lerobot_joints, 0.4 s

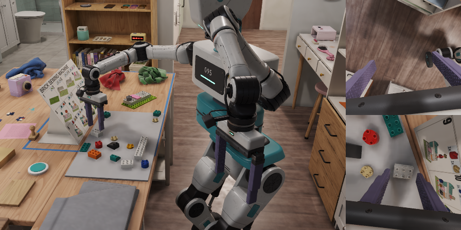R joints 74 62 -80 87 83 -85 -4, 488 -403 59, 0 0 -100, 48 -88 0, 60. L joints 143 -10 117 103 40 71 110, 355 471 287, 0 0 -100, 0 -100 0, 128. Torso joints 303. Base. Camera 838 1064 861, -41 -79 -45, -89 45 1
{"right_j1.pos": 73.6, "right_j2.pos": 62.3, "right_j3.pos": -79.6, "right_j4.pos": 86.8, "right_j5.pos": 82.6, "right_j6.pos": -85.2, "right_j7.pos": -4.3, "right_grip.pos": 47, "left_j1.pos": 142.6, "left_j2.pos": -10.4, "left_j3.pos": 117.4, "left_j4.pos": 102.6, "left_j5.pos": 39.6, "left_j6.pos": 71.3, "left_j7.pos": 109.7, "left_grip.pos": 100, "t1.pos": 302.7, "forward.pos": 0.0, "left.pos": 0.0, "turn_left.pos": 0.0}

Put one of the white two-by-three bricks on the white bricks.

{"right_j1.pos": 71.1, "right_j2.pos": 61.6, "right_j3.pos": -80.2, "right_j4.pos": 85.6, "right_j5.pos": 81.6, "right_j6.pos": -82.3, "right_j7.pos": -5.1, "right_grip.pos": 47, "left_j1.pos": 142.6, "left_j2.pos": -10.4, "left_j3.pos": 117.4, "left_j4.pos": 102.6, "left_j5.pos": 39.6, "left_j6.pos": 71.3, "left_j7.pos": 109.7, "left_grip.pos": 100, "t1.pos": 302.7, "forward.pos": 0.0, "left.pos": 0.0, "turn_left.pos": 0.0}
